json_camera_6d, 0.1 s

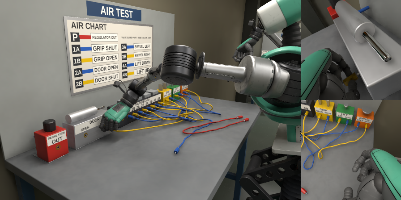R 527 -219 1249, -7 98 -18, -65 9 75, 20, tips 16 22 106, 17 72 108, 6 43 74, -10 40 66, -22 40 59. L -178 131 926, -26 87 41, 60 -19 78, 1, tips 20 -35 106, 19 -56 107, 6 -45 62, -10 -43 56, -22 -42 51. Base. Camera 404, 0 -96 -27
{"right": {"position": [0.527, -0.219, 1.249], "rotation": [-0.755, -0.175, -0.632, -0.652, 0.092, 0.753], "gripper": 0.020, "thumb": [0.016, 0.022, 0.106], "index": [0.017, 0.072, 0.108], "middle": [0.006, 0.043, 0.074], "ring": [-0.010, 0.040, 0.066], "little": [-0.022, 0.040, 0.059]}, "left": {"position": [-0.178, 0.131, 0.926], "rotation": [-0.756, -0.449, 0.477, 0.601, -0.187, 0.777], "gripper": 0.001, "thumb": [0.020, -0.035, 0.106], "index": [0.019, -0.056, 0.107], "middle": [0.006, -0.045, 0.062], "ring": [-0.010, -0.043, 0.056], "little": [-0.022, -0.042, 0.051]}, "base": [0.000, 0.000, 0.000]}

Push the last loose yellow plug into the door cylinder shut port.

{"right": {"position": [0.526, -0.219, 1.249], "rotation": [-0.756, -0.176, -0.631, -0.651, 0.091, 0.754], "gripper": 0.021, "thumb": [0.016, 0.022, 0.106], "index": [0.016, 0.072, 0.108], "middle": [0.006, 0.044, 0.074], "ring": [-0.010, 0.040, 0.066], "little": [-0.021, 0.039, 0.059]}, "left": {"position": [-0.179, 0.132, 0.925], "rotation": [-0.755, -0.448, 0.479, 0.603, -0.187, 0.776], "gripper": 0.001, "thumb": [0.019, -0.057, 0.091], "index": [0.024, -0.034, 0.090], "middle": [0.006, -0.045, 0.062], "ring": [-0.010, -0.043, 0.056], "little": [-0.022, -0.042, 0.050]}, "base": [0.000, 0.000, 0.000]}
